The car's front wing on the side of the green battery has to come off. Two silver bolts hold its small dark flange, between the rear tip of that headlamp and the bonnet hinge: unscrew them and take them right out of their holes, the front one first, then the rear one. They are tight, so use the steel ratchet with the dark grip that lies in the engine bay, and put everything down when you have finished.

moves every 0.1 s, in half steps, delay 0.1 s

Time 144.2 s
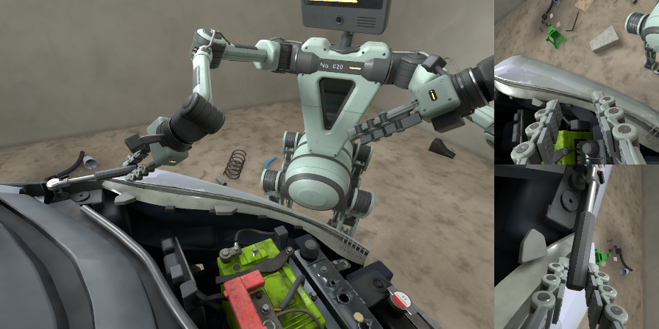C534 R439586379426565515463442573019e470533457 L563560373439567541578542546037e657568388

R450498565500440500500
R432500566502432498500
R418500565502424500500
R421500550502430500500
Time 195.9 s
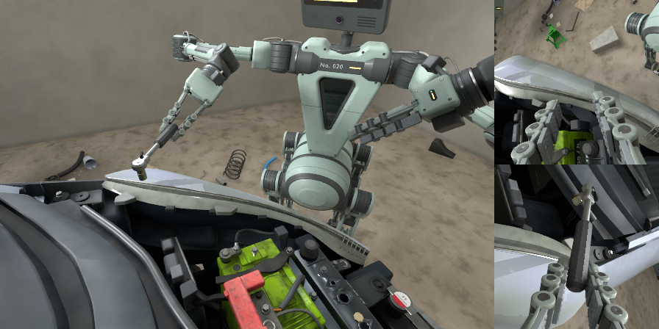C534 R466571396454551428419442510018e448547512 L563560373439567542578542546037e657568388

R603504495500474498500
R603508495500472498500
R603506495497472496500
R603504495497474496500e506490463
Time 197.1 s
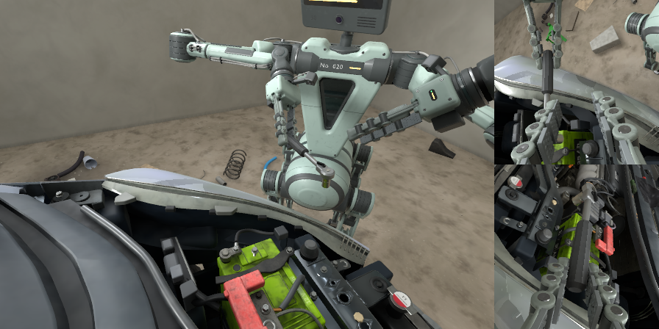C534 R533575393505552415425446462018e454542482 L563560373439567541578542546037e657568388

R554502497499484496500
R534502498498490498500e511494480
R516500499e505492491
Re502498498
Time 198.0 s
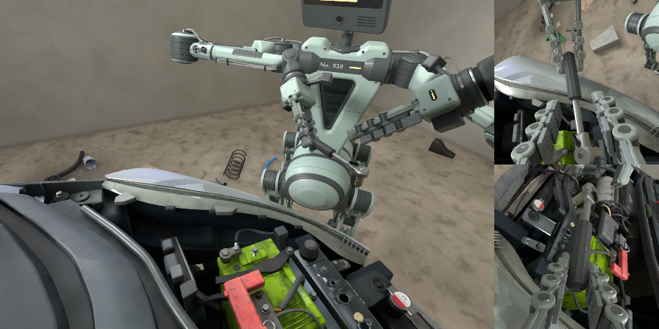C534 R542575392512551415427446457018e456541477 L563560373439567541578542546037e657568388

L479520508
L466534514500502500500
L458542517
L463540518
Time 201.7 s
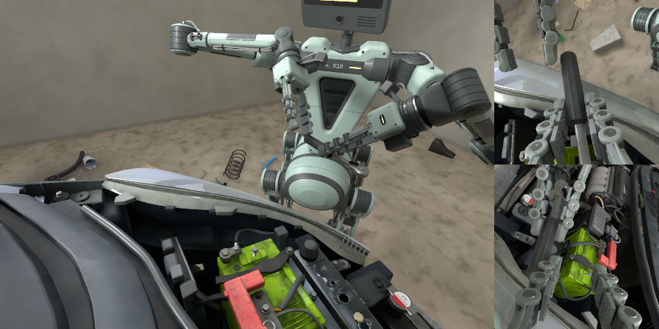C534 R528565391507558419425450458037e453537487 L551574379439568542578542546019e652575389

R380510475512510500500e482518562
R378510476512512500480e490512546
R378510474512512500500
R380508473512512500500
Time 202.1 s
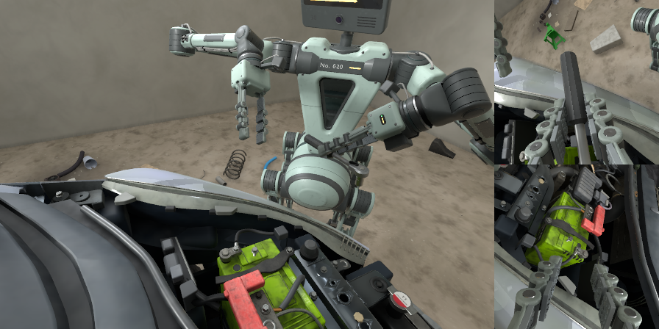C534 R501568385501566424421455459037e450541499 L551574379439567542578542546019e652575389

R382508475512512500500
R380508475510512500500
R378510476511510502500
R380510475512510502500e502496488
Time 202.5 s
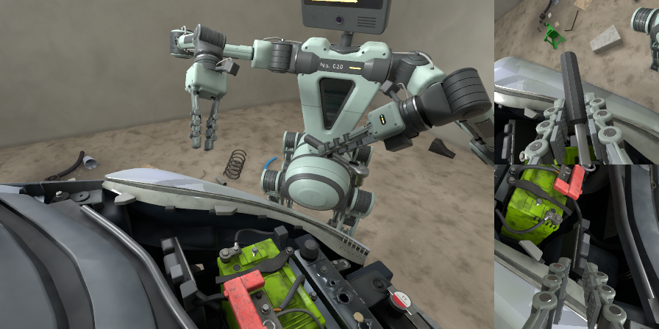C534 R474570379496572431418459461017e449543500 L551574379439568542578542546019e652575389

R380510475512512500500e504492477
R380508475512512500500e505494471
R380510475512512500500e508492460
R382508473511512502500
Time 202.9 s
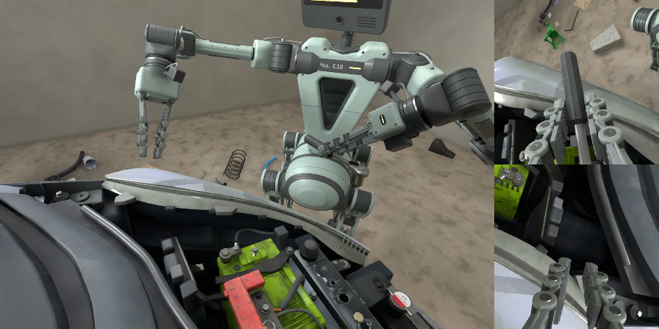C534 R444572373491580440414464465017e451541494 L551574379439568542578542546019e652575389

R382508475511512502500
R382510475511512502500
R386512474511510502500
R398514474511510502500
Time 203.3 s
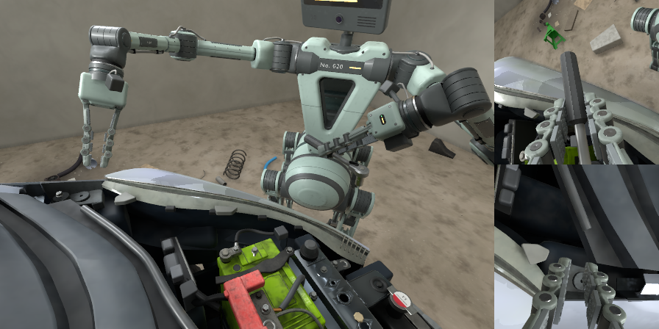C534 R418575368487585448411467468017e455541480 L551574379439568542578542546019e652575389

R424526480
R449538484502504502500
R467534487
R484526490
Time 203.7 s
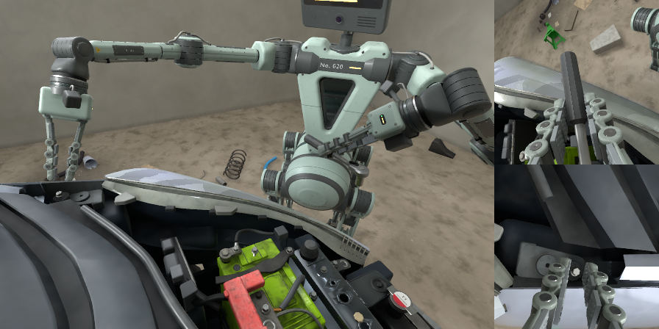C534 R407582365486586450410468469017e461543466 L551574379439568542578542546019e652575389

R493512495
hold
hold
hold
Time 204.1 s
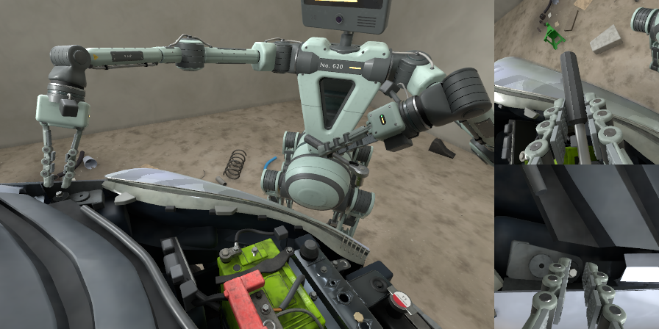C534 R407583364486585450411467470017e461543465 L551574379439567542578542546019e652575389

R500510498500500502500
R499518496500498502500
R497520496
R496514499
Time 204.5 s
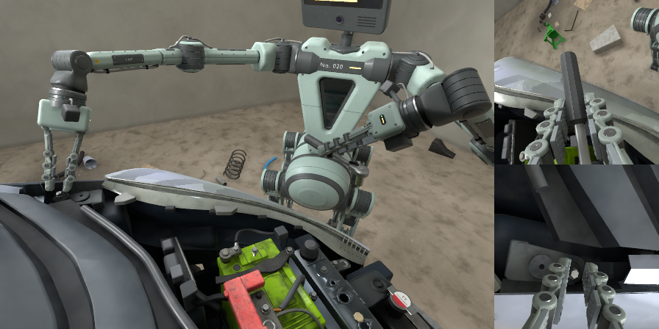C534 R407586364485586450411466469017e461545465 L551574379439568542578542546019e652575389

R496508501
R498504500
hold
R500502500
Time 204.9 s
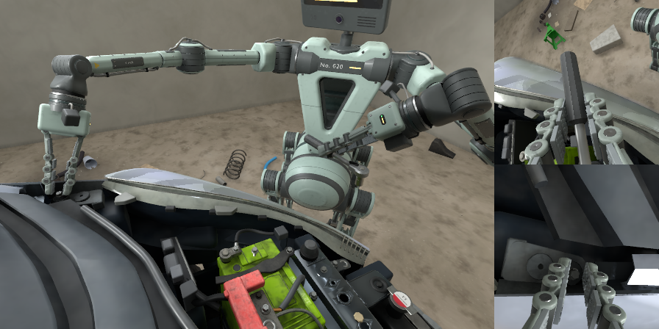C534 R406587364485585450411466469017e462545465 L551574379439568542578542546019e652575389

hold
R500500500
hold
R500502500
R498506498500498498500
hold
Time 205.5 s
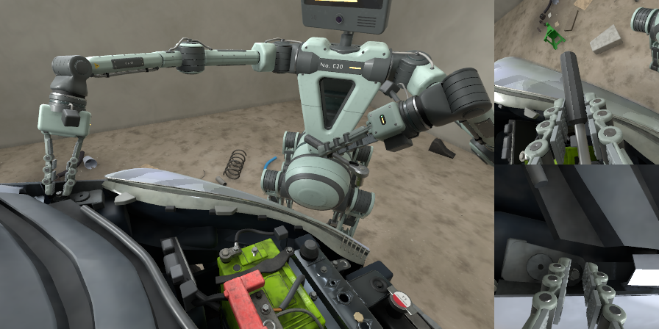C534 R406588364485585450411467469017e462546464 L551574379439568542578542546019e652575389

R498504498
hold
hold
R498504498500500502483
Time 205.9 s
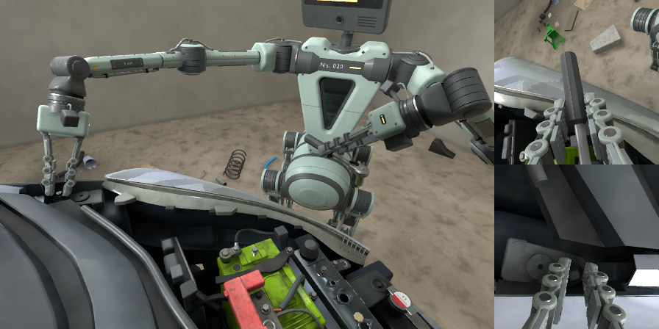C534 R406588364487586450411467468017e462546463 L551574379439567542578542546019e652575389

hold
hold
hold
hold
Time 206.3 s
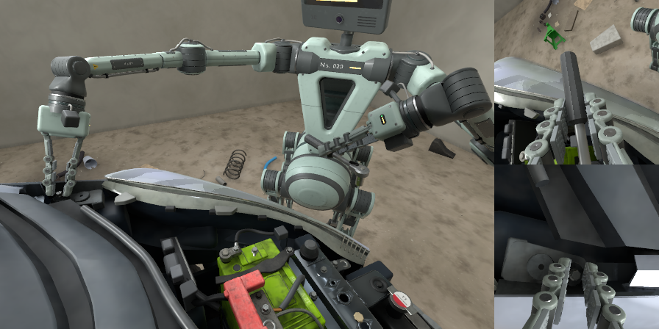C534 R406588364487586450411468468014e462546463 L551574379439567542578542546019e652575389

R496502499
hold
R496502499
hold
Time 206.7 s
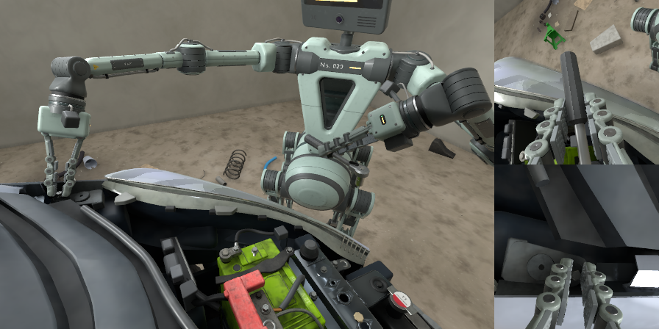C534 R406588363486586450411467468010e462546463 L551574379439567542578542546019e652575389

R498502500500500500500
hold
hold
R500500498
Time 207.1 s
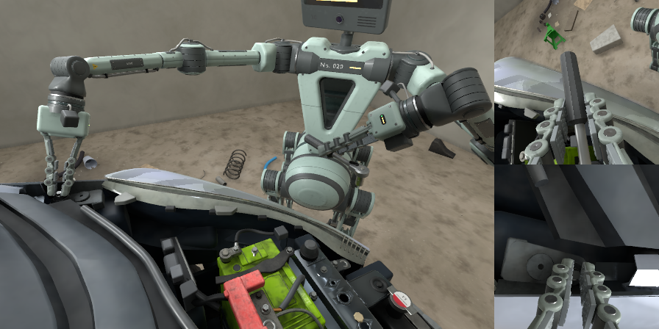C534 R406588364486586450411467468009e462546463 L551574379439567542578542546019e652575389

R500498500
R500496500500500500500
R500492500
R500490498
R500492498500500500500
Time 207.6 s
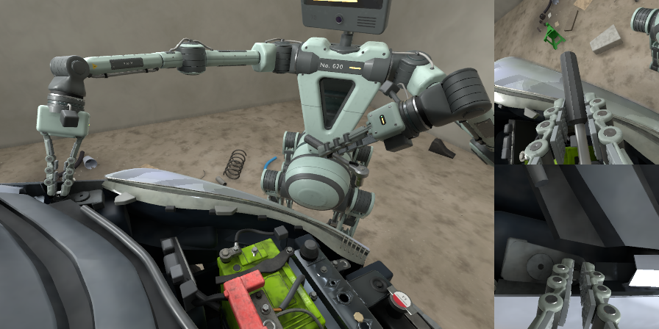C534 R406587364487586451411468468009e463545463 L551574379439567542578542546019e652575389

R498496498
hold
hold
R498496500
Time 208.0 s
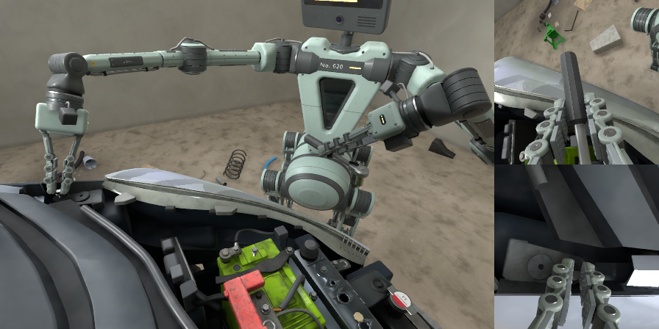C534 R406587364487586451411468468009e464545462 L551574379439568542578542546019e652575389

R500492500
R500490500
R500488500
R500486500
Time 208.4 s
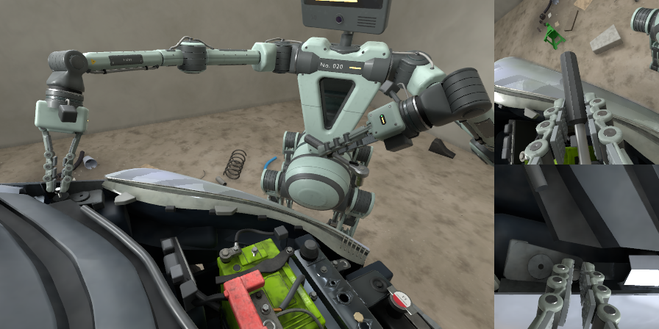C534 R406584364487586451411468468009e463544462 L551574379439568542578542546019e652575389

R502484502
R504486501
R504488501
hold
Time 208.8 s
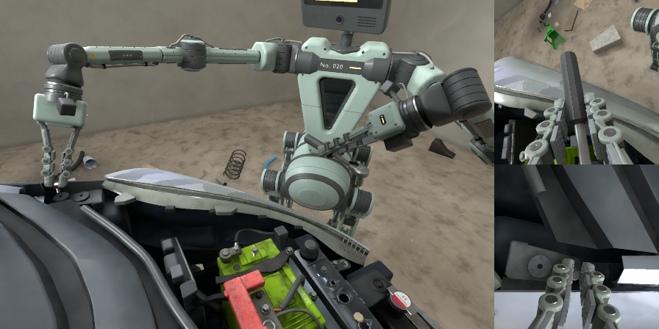C534 R407582364487586450411468468009e463543463 L551574379439567542578542546019e652575389

hold
hold
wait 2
R509492505
R522480509
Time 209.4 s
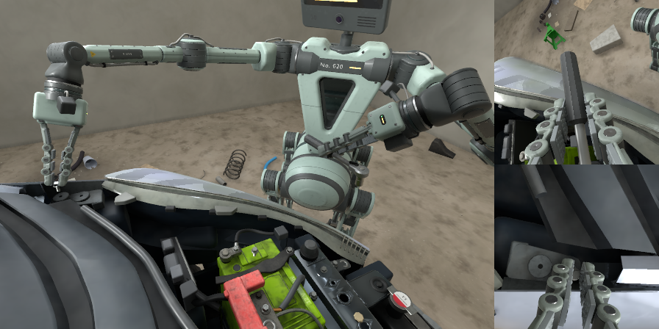C534 R407581364487586451411468468009e462542464 L551574379439567542578542546019e652575389

R538468512
R557466511
R579476499502498498500
R595488484501498496500
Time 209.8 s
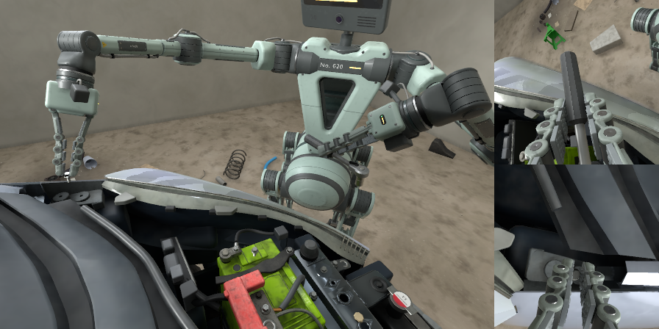C534 R420574365487586450411468468009e458540473 L551574379439567542578542546019e652575389

R599502475503500495500e504486499
R598510469503500495500e509492490
R600512467501500496500e509496482
R600512467501500496500
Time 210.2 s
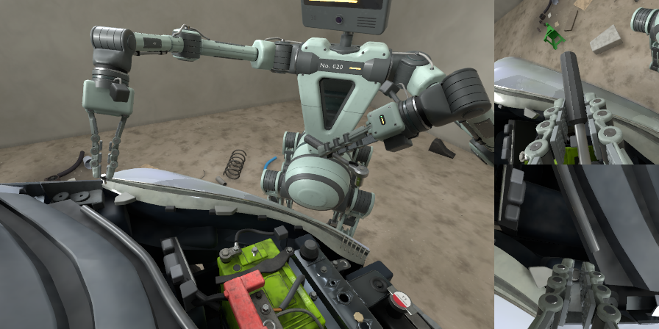C534 R439575360489587452410470467009e459538472 L551574379439567542579542546019e652575389

R600512467501498496500
R598514467501498496500
R598514467501500496500
R598512467501500496500
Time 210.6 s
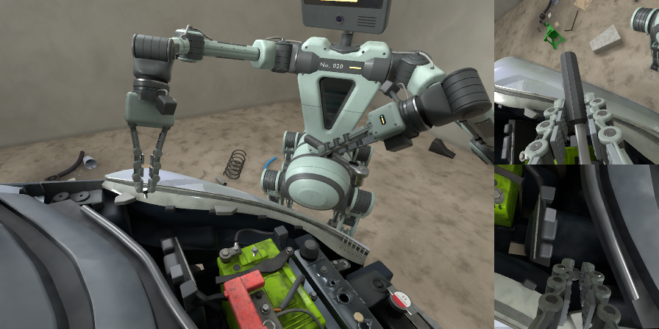C534 R461579353491588453410473467009e463537465 L551574379440568542579542546019e652575389

R598510467501498496500
R598510467501498496500
R598512467501500496500
R598512467501500496500e541492455
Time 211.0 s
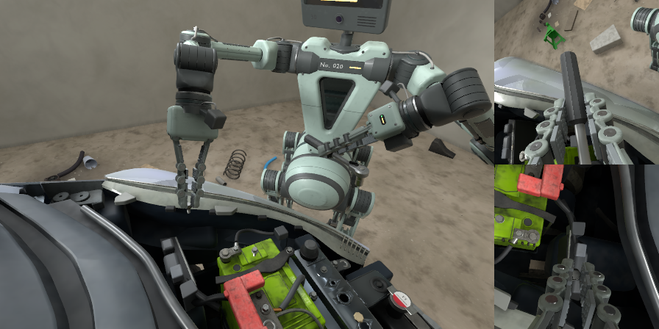C534 R483581345494589454409476466009e470537455 L551574379440568542579542546019e652575389

R598512467501500496500
R596512468502500498500
R592524468502500498500
R583540472501498496500
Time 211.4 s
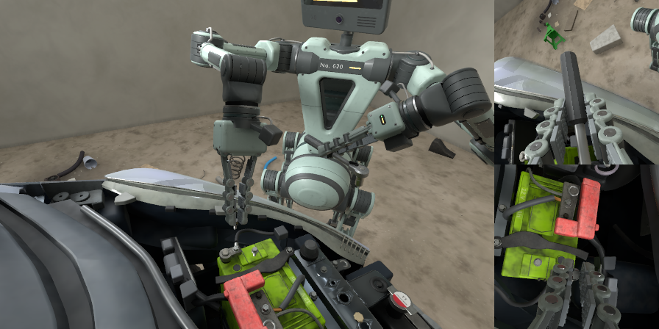C534 R505584338496590456408479466009e481537444 L551574379439568542579542546019e652575389

R552558483
R523566494
R506556499
R500540500
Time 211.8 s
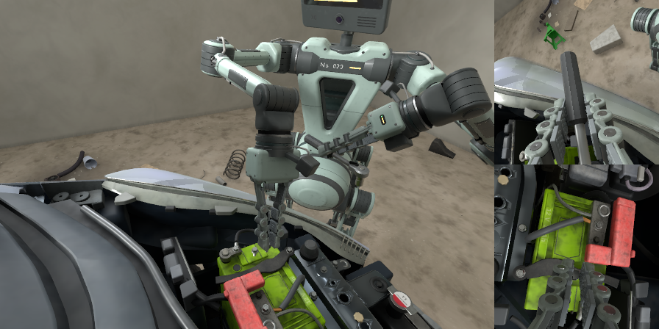C534 R515597335498590456408481465009e484543441 L551574379439568542578542546019e652575389

R498528500
R498522500
R500512500
R500504502
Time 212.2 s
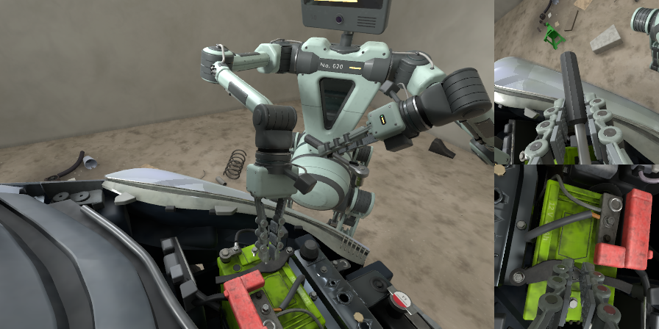C534 R515603335498590456408481465009e484545441 L551574379439568542578542546019e652575389

hold
hold
R500502500
R500508500
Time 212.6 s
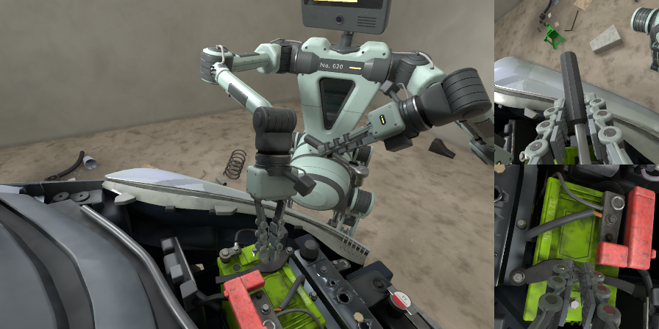C534 R515603335498590456408481465009e484545441 L551574379439567542578542546019e652575389

R500510500
R500506500
R500504500
hold
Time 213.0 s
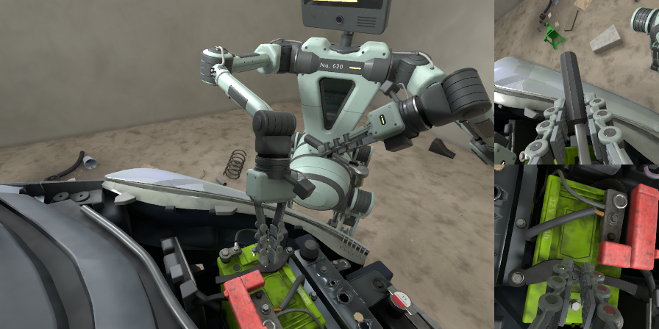C534 R515605335498590456408481465009e484546441 L551574379439567542578542546019e652575389

R500502500
hold
hold
R500502500
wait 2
R500500500
R500498500500502500513
hold
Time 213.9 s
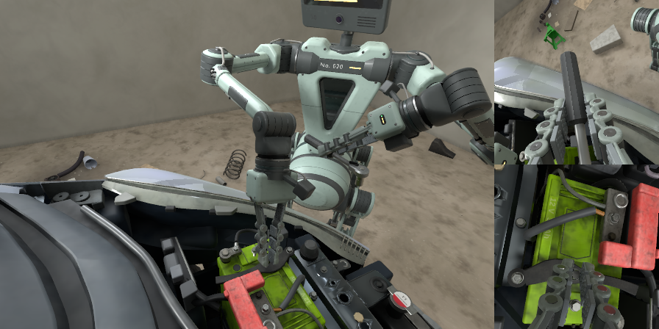C534 R515605335498590456408481466009e484546441 L551574379439568542578542546019e652575389

hold
hold
hold
hold
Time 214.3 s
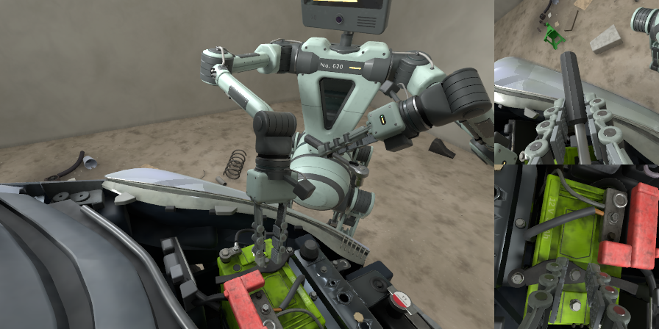C534 R515605335498590456408481466022e484546441 L551574379439568542578542546019e652575389

hold
hold
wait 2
R502490500
R502476502
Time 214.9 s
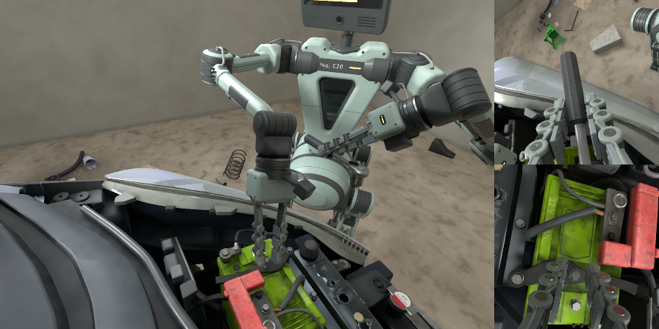C534 R515605335498590456408481466022e484546440 L551574379439568542578542546019e652575389

R503458504
R505446507502498498513
R508436523507496491500
R507428543511496482500
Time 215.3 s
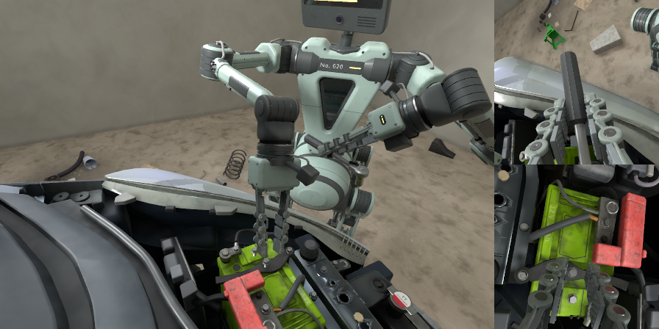C534 R516593337501591458408484464022e483541442 L551574379439567542578542546019e652575389

R508432570517494471500
R507440588522490464500e453488546
R506448596524490460500
R508446598525490457500
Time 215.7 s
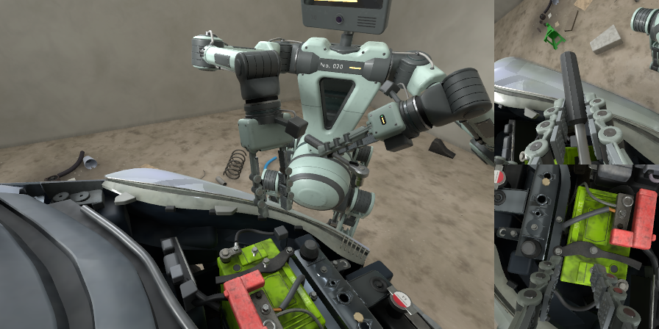C534 R518579355526592472410513459035e473538451 L551574379439567542578542546019e652575389

R508446598525488457500
R508446598526488459500
R510448598528490459500
R516452595526490461500
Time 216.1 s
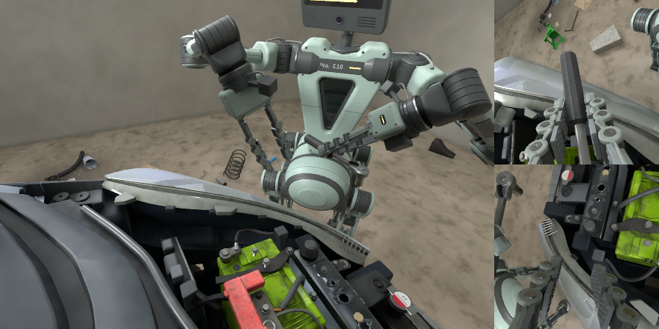C534 R520567377555583491423547458035e465541461 L551574379439567542578542546019e652575389

R533472578519492470500
R550496558513494480500
R553510538
R546516521e497502505
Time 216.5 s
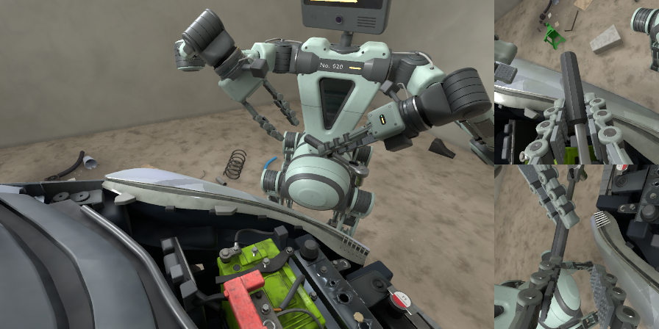C534 R527564390568574501433562460035e461545466 L551574379439567542578542546019e652575389

R537514512
R524510508
R511506504
hold
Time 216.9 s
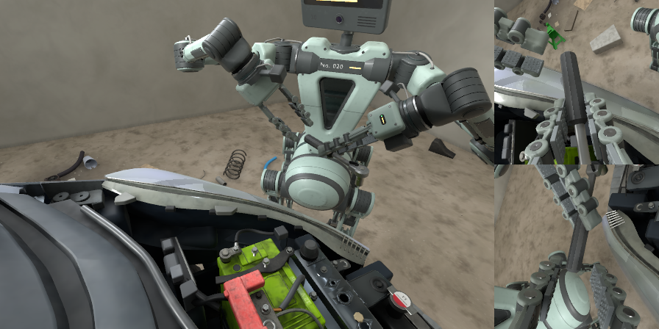C534 R534566392568573501433563460035e461545466 L551574379439568542578542546019e652575389

hold
R510508500
R518518499502500498500
R524524500
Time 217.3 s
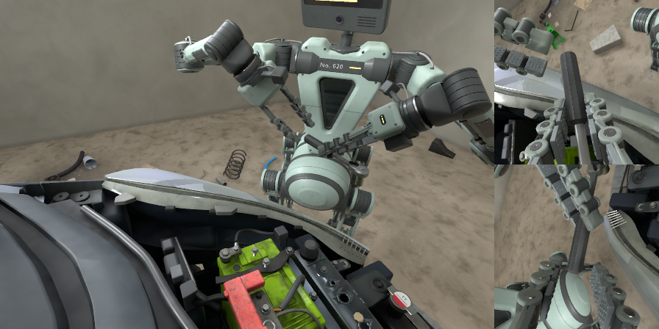C534 R536568392568573501433563460035e461546466 L551574379439568542578542546019e652575389

R525526502
R522522500
R516516501
R508508501
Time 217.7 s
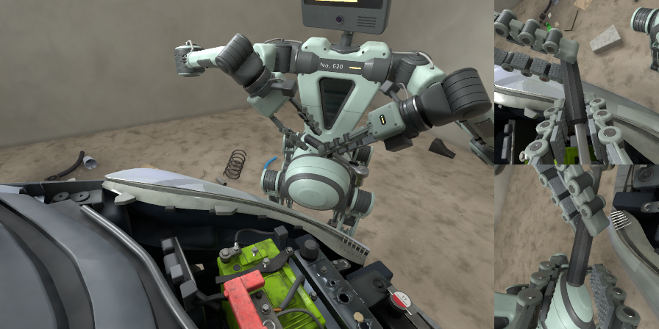C534 R541573392569573502434564461035e461548465 L551574379439568542578542546019e652575389

hold
R500500500
R500500500500500500465
hold
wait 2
